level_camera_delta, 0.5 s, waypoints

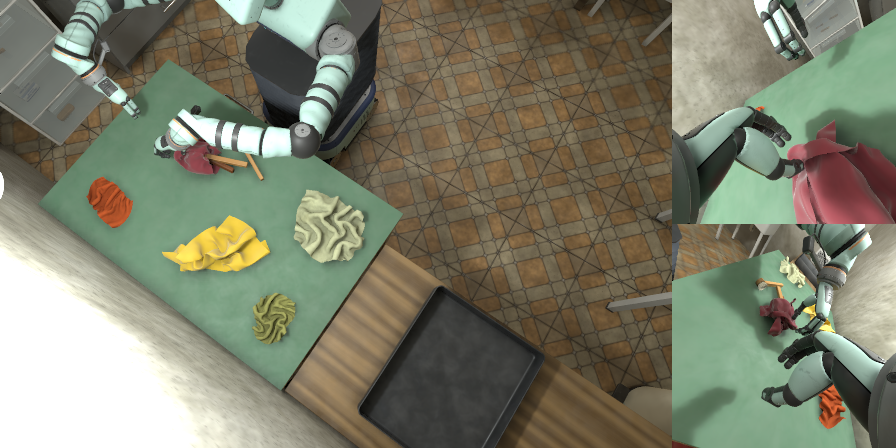R -608 1153 643, 0 100 0, 70 0 -71, 40, tips 13 13 105, 18 66 105, 3 66 105. L -478 1183 514, 0 100 0, 100 0 3, 30, tips 13 -18 104, 18 -61 105, 3 -61 105. Base. Camera 1245, -1 97 25, 100 1 0

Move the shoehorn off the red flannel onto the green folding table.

R500500500500500500499t500500500i500500500m500501500 L546468486500468500501t500500500i500499500m500500500
